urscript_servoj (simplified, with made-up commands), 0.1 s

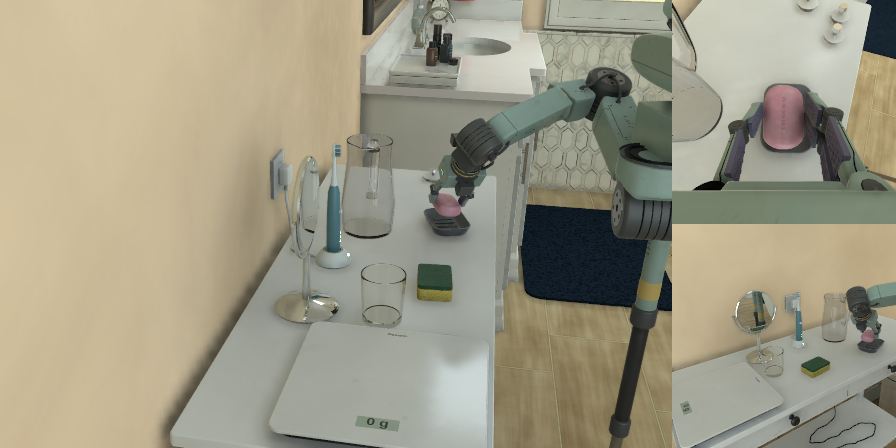R joints 105 110 -82 137 -109 103 119, 498 -347 85, 1 -69 -72, -100 -2 0, 53. Torso joints 563. Camera 967 1207 705, -13 -91 -40, -99 13 1
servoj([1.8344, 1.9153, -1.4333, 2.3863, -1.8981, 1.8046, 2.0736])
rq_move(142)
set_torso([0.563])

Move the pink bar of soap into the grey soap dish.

servoj([1.8177, 1.9061, -1.4731, 2.3730, -1.9165, 1.8108, 2.1085])
rq_move(167)
